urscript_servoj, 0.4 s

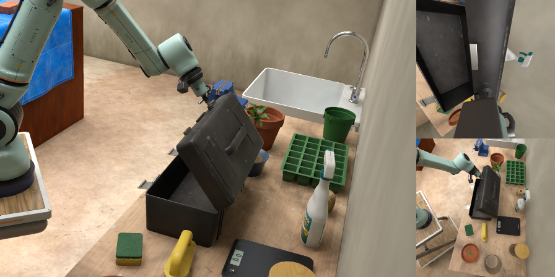R joints 14 19 18 121 -76 34 4, 838 -152 299, 47 -44 -77, 72 -32 62, 0. Camera 224 -1279 841, 43 79 -45, 90 -42 11
servoj([0.2421, 0.3241, 0.3173, 2.1169, -1.3210, 0.5957, 0.0649])
rq_move(255)

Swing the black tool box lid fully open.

servoj([0.4478, 0.4454, 0.5403, 1.7387, -0.7262, 0.8031, -0.6002])
